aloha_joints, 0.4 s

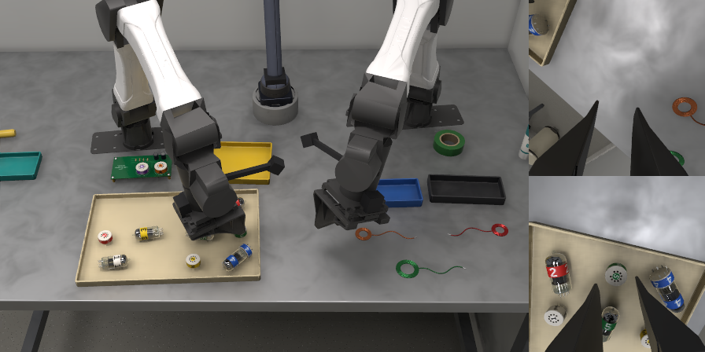R joints 23 18 103 59 83 92, 355 -107 43, -4 11 -99, 93 36 0, 39. L joints 29 23 90 50 83 52, 396 51 71, 19 -24 -95, -35 89 -30, 39. Camera 1167 -111 955, -71 5 -70, 9 100 -2
[0.507, 0.396, 1.576, 0.875, 1.452, 0.910, 0.51, 0.400, 0.319, 1.792, 1.026, 1.456, 1.607, 0.52]

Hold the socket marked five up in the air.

[0.507, 0.396, 1.576, 0.875, 1.452, 0.910, 0.51, 0.403, 0.352, 1.854, 0.933, 1.456, 1.612, 0.52]
